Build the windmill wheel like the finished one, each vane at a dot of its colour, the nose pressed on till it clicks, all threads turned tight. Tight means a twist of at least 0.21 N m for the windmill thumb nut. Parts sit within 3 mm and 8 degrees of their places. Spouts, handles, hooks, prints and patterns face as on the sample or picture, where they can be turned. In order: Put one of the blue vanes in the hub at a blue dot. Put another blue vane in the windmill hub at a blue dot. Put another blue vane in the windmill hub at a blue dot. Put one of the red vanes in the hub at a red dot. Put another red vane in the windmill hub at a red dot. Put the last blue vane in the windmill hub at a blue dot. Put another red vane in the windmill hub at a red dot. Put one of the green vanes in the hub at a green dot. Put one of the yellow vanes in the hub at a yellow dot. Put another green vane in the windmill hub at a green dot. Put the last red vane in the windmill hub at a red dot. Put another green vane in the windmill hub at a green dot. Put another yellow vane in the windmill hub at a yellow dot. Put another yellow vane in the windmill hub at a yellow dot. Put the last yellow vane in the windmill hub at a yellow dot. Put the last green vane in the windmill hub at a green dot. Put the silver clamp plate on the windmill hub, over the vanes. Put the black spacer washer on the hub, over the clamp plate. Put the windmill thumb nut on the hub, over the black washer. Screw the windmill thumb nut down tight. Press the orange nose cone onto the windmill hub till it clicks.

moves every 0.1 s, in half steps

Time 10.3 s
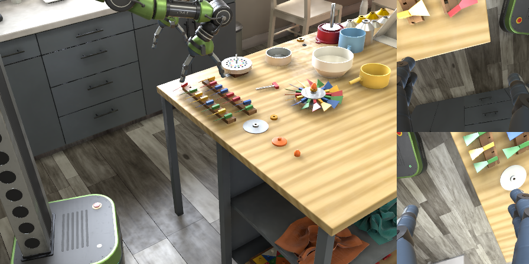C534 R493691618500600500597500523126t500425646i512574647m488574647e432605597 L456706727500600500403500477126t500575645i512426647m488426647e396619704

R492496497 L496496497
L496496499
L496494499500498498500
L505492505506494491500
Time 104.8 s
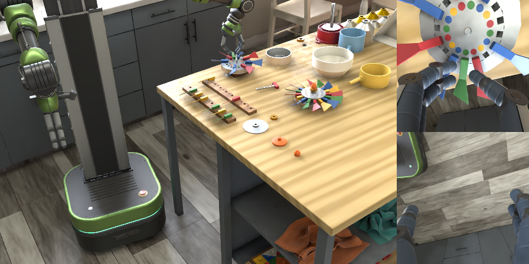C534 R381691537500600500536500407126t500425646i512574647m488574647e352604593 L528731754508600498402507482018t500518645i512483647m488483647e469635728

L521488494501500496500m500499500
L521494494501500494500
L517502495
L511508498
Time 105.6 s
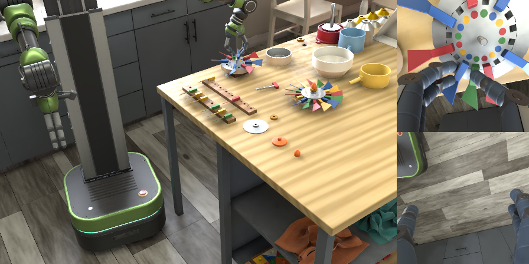C534 R381691537500600500536500407126t500425646i512574647m488574647e352604593 L532732753510599498402510482019t500519645i512482647m488482647e474632729

L496472499
L493454495500504498500
L484442487503514496500
L465454467503534494500
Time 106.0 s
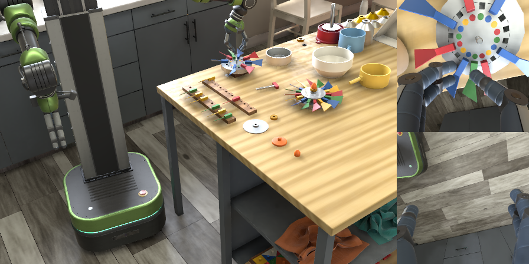C534 R381691537500600500536500407126t500425646i512574647m488574647e352604593 L531726752511599498402511485019t500519646i512482647m488482647e467637726

L444472447505554493500
L425490428509574494500
L413496416513588496500
L407498408512596502500
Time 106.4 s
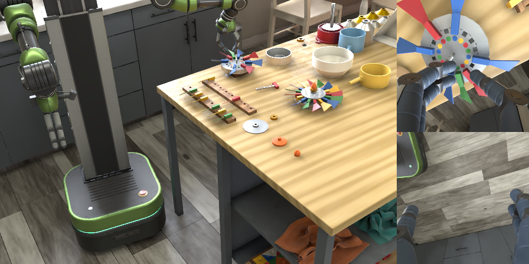C534 R381691537500600500536500407126t500425646i512574647m488574647e352604593 L521722741514599498404514524019t500519646i512482647m488482647e448647715

L407500406511596506500
L410510411508592512500
L419526421506586513500
L436556438504568513500
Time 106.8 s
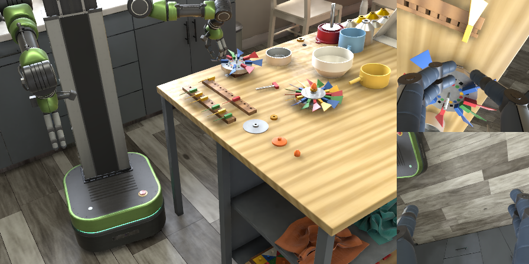C534 R381691537500600500536500407126t500425646i512574647m488574647e352604593 L505724725508600497431507572019t500519646i512482647m488482647e429651708

L455578457502548511500
L474576477501526508500
L488556490
L496528497
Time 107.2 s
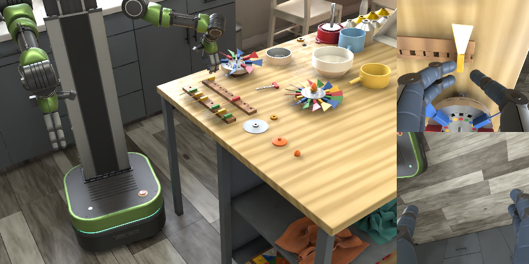C534 R381691537500600500536500407126t500425646i512574647m488574647e352604593 L499736719501600498449503586019t500519646i512482647m488482647e426652707

hold
hold
hold
L498506498
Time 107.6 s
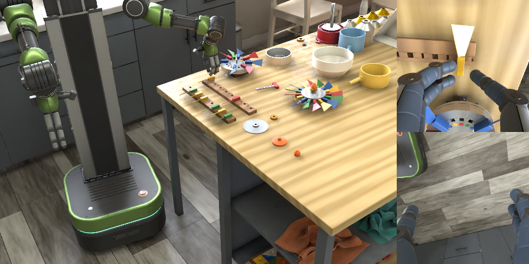C534 R381691537500600500536500407126t500425646i512574647m488574647e352604593 L499738719501600497449503586019t500519646i512482647m488482647e427652707

L501516494498498498500
L501524494498496498500
L501526496
L498520500500498500500
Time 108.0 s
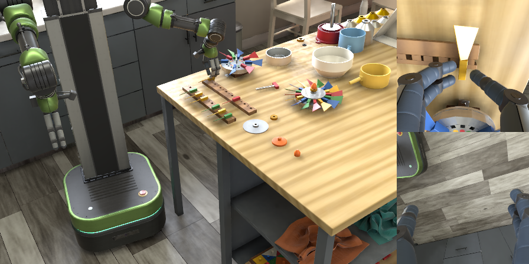C534 R381691537500600500536500407126t500425646i512574647m488574647e352604593 L500741718502600497447504585019t500519646i512482647m488482647e428651707

L498514500
L500508502
hold
L498500502
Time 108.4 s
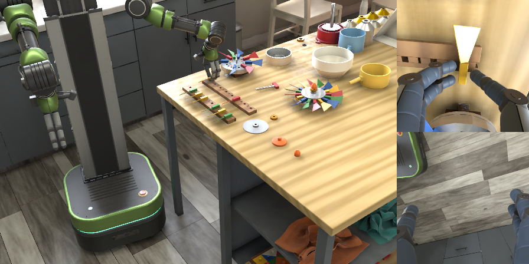C534 R381691537500600500536500407126t500425646i512574647m488574647e352604593 L500743718502600497447504585019t500519646i512482647m488482647e429651707

hold
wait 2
Lt500495500i500504500m500504500
Lt500494500i500505500m500505500
Lt500494500i500505500m500505500
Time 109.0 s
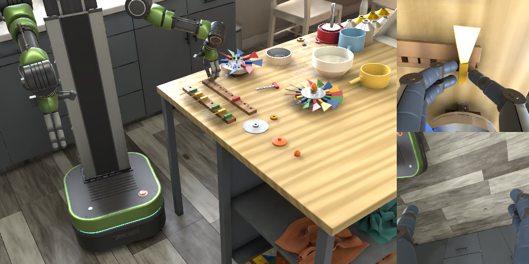C534 R381691537500600500536500407126t500425646i512574647m488574647e352604593 L500743718502600497447504585013t500515646i512485647m488485647e429651707

Lt500494500i500505500m500505500
Lt500499500i500505500m500506500
Lt500496498i500503499m500503499
Lt500492496i500505497m500505497
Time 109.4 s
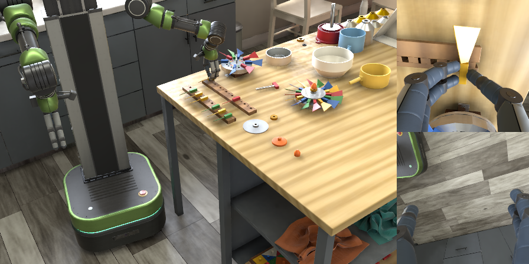C534 R381691537500600500536500407126t500425646i512574647m488574647e352604593 L500743718502600497447504585009t500513646i512488647m488488647e429651707

Lt500488494i500507496m500506496
Lt500489495i500507497m500507497
L500494502t500490496m500508497
L500486502i500508497
